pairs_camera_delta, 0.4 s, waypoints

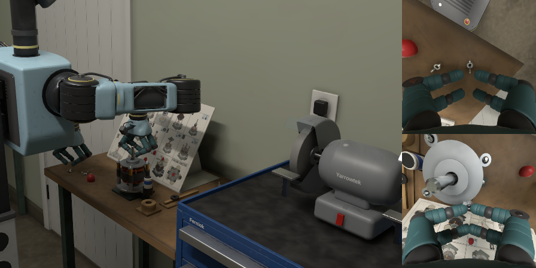R -207 75 1644, -4 95 31, -88 -18 44, 3, tips 19 -9 109, 19 10 109, -19 5 106, -19 -5 106. L -453 112 1756, -3 95 32, -94 -13 30, 13, tips 19 15 109, 19 -15 109, -19 -14 109, -19 14 109. Base. Camera 705, 3 -95 -32

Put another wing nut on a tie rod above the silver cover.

R: position x=+7 y=+3 z=-5 rotation rx=-4.9 ry=+24.7 rz=+7.5 grip=-3 thumb thumb_x=+0 thumb_y=+11 thumb_z=-9 index index_x=+0 index_y=-15 index_z=-12 middle middle_x=+0 middle_y=-11 middle_z=-9 ring ring_x=+0 ring_y=+11 ring_z=-9 | L: position x=+0 y=+0 z=+0 grip=-1 thumb thumb_x=+0 thumb_y=+0 thumb_z=+0 index index_x=+0 index_y=+0 index_z=+0 middle middle_x=+0 middle_y=+0 middle_z=+0 ring ring_x=+0 ring_y=+0 ring_z=+0 | base forward=+0 left=+0 turn_left=+0.0
